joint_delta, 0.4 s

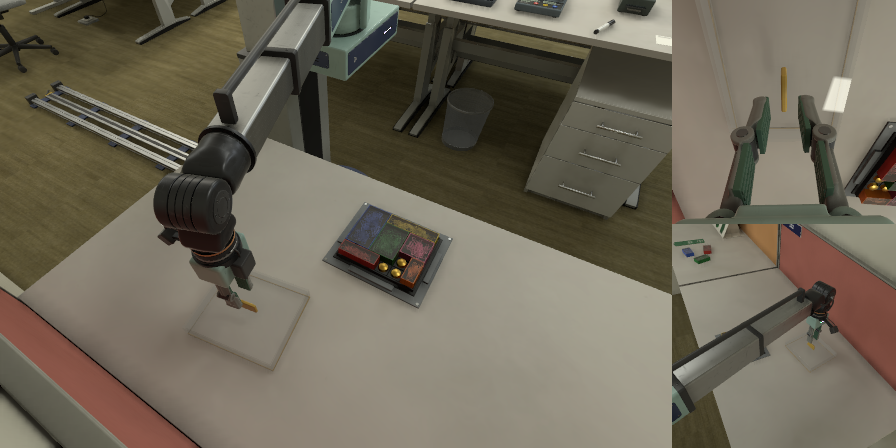R joints 71 91 202 202 0 -91 98, 333 -815 94, 0 0 -100, -19 98 0, 25. Torso joints 650. Camera 642 -978 648, -34 53 -78, 86 52 -2

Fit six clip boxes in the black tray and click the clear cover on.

R498484499499497519522500
